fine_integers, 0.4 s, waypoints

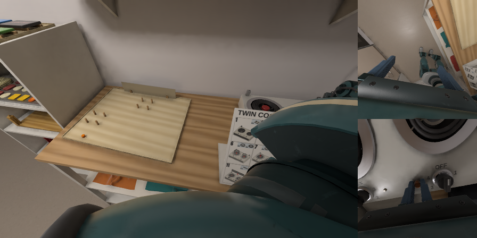R 92 -750 90, 0 0 -100, -70 -71 0, 16. L 328 296 493, 0 0 -100, 0 -100 0, 110. Base. Head -34 46. Camera 96 -45 565, 58 -39 -72, -56 -83 0
9167,-74989,9012,-29065,11882,-52,1647,32828,29566,49329,-31414,-6,-10,11000,0,0,0,-5989,7968

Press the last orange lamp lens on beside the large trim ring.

9179,-74993,9408,-29059,11876,-45,3009,32832,29561,49324,-31415,-7,-9,11000,0,0,0,-5980,7965
